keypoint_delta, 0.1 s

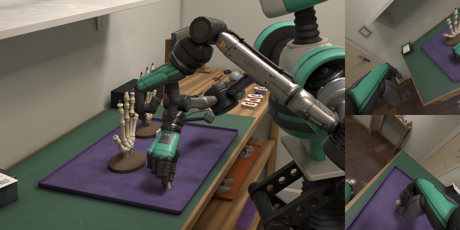R 4 617 1303, 1 100 -1, -35 0 -94, 15, tips 15 25 124, 15 68 125, 6 44 74, -10 40 66, -21 39 60. L -24 341 999, 0 100 1, 96 0 -29, 16, tips 15 -25 125, 15 -68 125, 7 -44 74, -10 -41 66, -22 -39 60. Base. Camera 644, 1 31 95, 100 -3 0

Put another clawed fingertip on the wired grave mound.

R500500500498500495502500504t500503500i500498500m500500500r500500500l500500500 L500500500496500502504500499t500500500i500501500m500500500r500500500l500499500 B500500500
